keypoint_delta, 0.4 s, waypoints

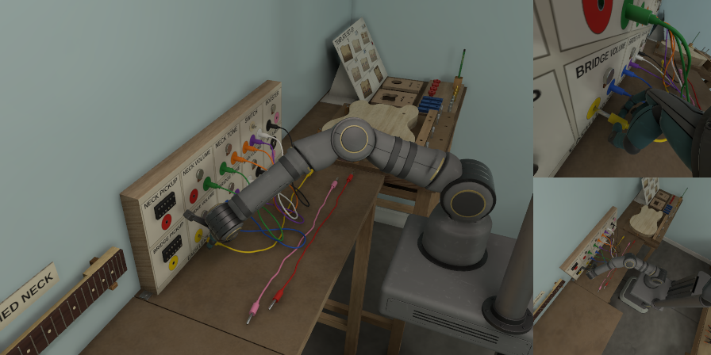R -146 766 904, -45 88 15, 45 8 89, 4, tips 16 26 90, 17 47 92, 5 38 53. Base. Camera 797, -1 53 84, 100 2 0

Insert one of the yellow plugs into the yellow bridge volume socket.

R496500501502500505498499497t501510496i500489493m500500501
